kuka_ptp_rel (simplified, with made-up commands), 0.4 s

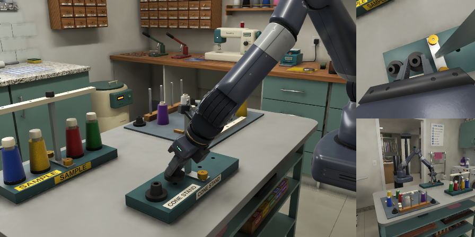R joints -58 52 82 -51 39 99, 444 412 883, 56 -2 -83, -4 -100 0, 31. Torso joints 522. Base. Camera -34 1047 1274, 56 -77 -31, -81 -59 -1

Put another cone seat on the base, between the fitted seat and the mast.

PTP_REL {A1 -0.03, A2 1.07, A3 0.04, A4 -1.08, A5 -0.67, A6 1.41}
GRIP(0.0)
